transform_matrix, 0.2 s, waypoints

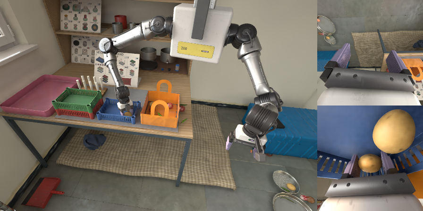R 308 -368 40, 12 17 -98, -82 57 -1, 54. L 550 301 287, 0 0 -100, 0 -100 0, 94. Base. Camera 1028 92 813, -74 -23 -63, -33 94 4
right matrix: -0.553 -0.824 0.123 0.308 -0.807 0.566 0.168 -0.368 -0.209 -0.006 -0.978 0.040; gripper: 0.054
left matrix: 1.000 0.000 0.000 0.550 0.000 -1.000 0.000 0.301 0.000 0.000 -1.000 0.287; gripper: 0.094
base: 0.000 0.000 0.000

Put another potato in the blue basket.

right gripper: 0.042
